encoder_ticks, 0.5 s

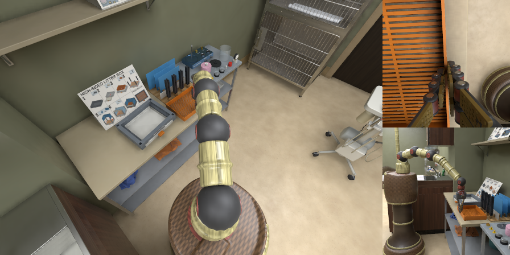R joints 48 74 14 40 0 51 -134, 568 -588 44, 0 0 -100, -100 7 0, 4. Torso joints 344. Base. Camera 26 127 1075, 37 -43 -82, -76 -65 0
2591,2893,2207,2505,2052,2628,525,4,344,0,0,2048

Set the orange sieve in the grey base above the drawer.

2587,2727,2264,2638,2074,2587,509,0,344,0,0,2048
